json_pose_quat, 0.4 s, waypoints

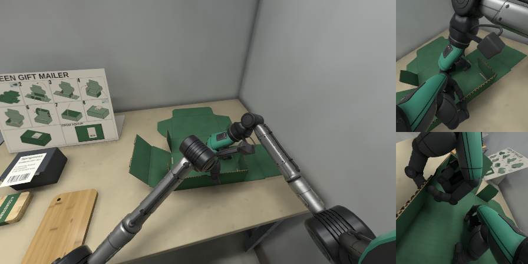R 484 -154 1, 2 -1 -100, 26 97 -1, 35, tips 14 11 109, 16 79 109, 6 44 74, -10 40 66, -22 39 60. L 377 -129 50, -23 -23 -95, -96 19 19, 0, tips 17 -31 108, 21 -44 101, 6 -45 63, -10 -42 56, -22 -42 51. Base. Head -10 38. Camera 112 -11 505, 73 -14 -67, -17 -98 1
{"right": {"position": [0.484, -0.154, 0.001], "rotation": [0.010, 0.130, 0.991, -0.005], "gripper": 0.035, "thumb": [0.014, 0.011, 0.109], "index": [0.016, 0.079, 0.109], "middle": [0.006, 0.044, 0.074], "ring": [-0.010, 0.040, 0.066], "little": [-0.022, 0.039, 0.060]}, "left": {"position": [0.377, -0.129, 0.050], "rotation": [0.161, 0.638, -0.753, 0.013], "gripper": 0.000, "thumb": [0.017, -0.031, 0.108], "index": [0.021, -0.044, 0.101], "middle": [0.006, -0.045, 0.063], "ring": [-0.010, -0.042, 0.056], "little": [-0.022, -0.042, 0.051]}, "base": [0.000, 0.000, 0.000], "head": [-0.173, 0.669]}

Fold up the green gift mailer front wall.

{"right": {"position": [0.484, -0.160, 0.025], "rotation": [-0.004, 0.134, 0.991, -0.004], "gripper": 0.043, "thumb": [0.018, 0.005, 0.109], "index": [0.015, 0.083, 0.111]}, "left": {"position": [0.379, -0.130, 0.037], "rotation": [0.160, 0.637, -0.754, 0.005], "gripper": 0.001, "thumb": [0.019, -0.044, 0.099], "index": [0.023, -0.035, 0.098], "middle": [0.006, -0.044, 0.063], "ring": [-0.010, -0.043, 0.056], "little": [-0.021, -0.041, 0.052]}, "head": [-0.175, 0.669]}
